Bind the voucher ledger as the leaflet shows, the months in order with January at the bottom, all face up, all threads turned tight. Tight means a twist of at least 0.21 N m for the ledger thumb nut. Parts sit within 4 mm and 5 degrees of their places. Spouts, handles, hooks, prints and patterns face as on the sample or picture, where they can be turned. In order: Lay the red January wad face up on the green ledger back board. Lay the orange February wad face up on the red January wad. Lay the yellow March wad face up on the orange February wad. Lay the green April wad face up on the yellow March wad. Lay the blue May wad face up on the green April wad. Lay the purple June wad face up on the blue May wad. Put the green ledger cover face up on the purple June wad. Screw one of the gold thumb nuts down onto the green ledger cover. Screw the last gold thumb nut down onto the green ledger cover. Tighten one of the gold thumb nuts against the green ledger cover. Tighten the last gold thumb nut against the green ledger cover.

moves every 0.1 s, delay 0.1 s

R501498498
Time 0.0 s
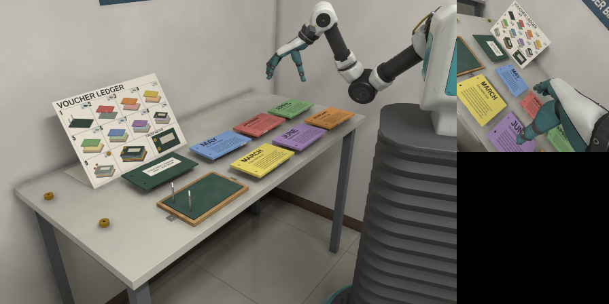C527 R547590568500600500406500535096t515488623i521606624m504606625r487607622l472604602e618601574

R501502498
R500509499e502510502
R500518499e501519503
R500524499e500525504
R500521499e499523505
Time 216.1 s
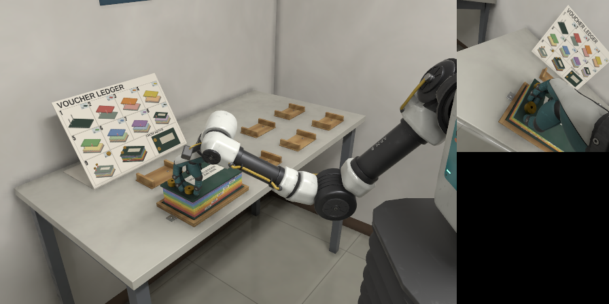C527 R470638471500600500410500544030t515524625i524569625m506570625r490540565l478539557e562624443

R501498499500446500500
R501498499499446500500
R501498499499446500500l500500502
R501497500499446500500l500500501
R501497500499447500500
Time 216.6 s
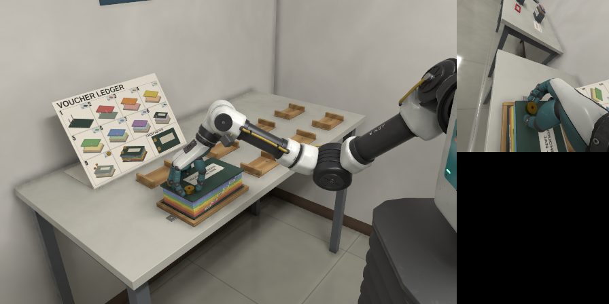C527 R470639471501600501413501451030t515524625i524569625m506570625r490540566l479539559e562614462

R501497500499448500500
R501497499499453500500
R501497498499461500500
R501497499500467501500
R501498499500472501500
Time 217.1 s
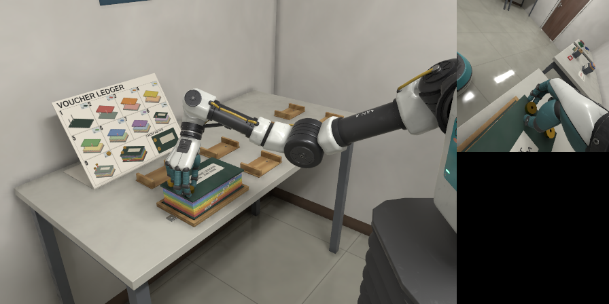C527 R470638471500600499473499404030t515524625i524569625m506570625r490540566l479539559e543597459

R502497499500481500500
R502497498500490500500
hold
hold
Rt500506500i500495500m500495500
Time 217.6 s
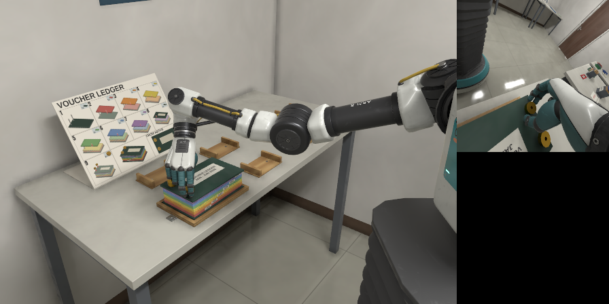C527 R470638471500600499491499400030t515524625i524569625m506570625r490540566l479539559e537589457

R502499498500502500500
Rt500506500i500495500m500495500
R502499499501505500500t500501500i500495500m500495500
R501499499501514500500t501507498i499497499m500498499
R502499499500524500500t501513496i499495498m500495497r500500497l500500497
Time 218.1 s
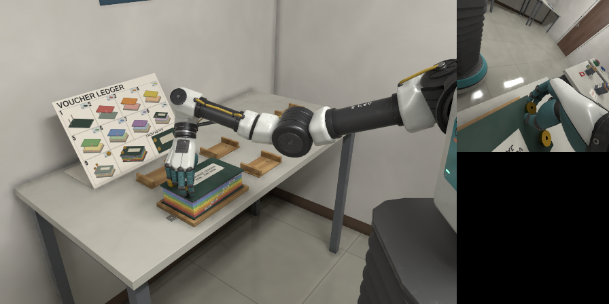C527 R470638471500600500481500402022t515527625i524563626m506564626r490540566l479539559e540594458

R502499500500529500500t502518495i498494498m500494497l501500497
R502498499500535500500i499493498r500500497
R501498498500543500500i499492498m499492498r500500497l501501498
R501498498500549500500m499492497l501501498
R501498498500553500500r500500497l500500498
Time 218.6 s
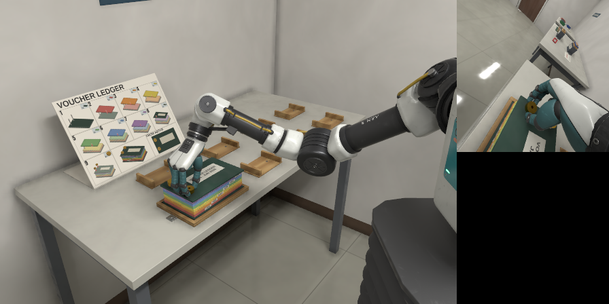C527 R470638471501600500423500436020t514530624i524564625m506565625r490540561l479540555e559611463

R501498498500553500500t504515496r500500497l500500498
R500498498500553500500
R500498499500553500500r500501497l500501498
R500498499500555500500
R501498499500554500500
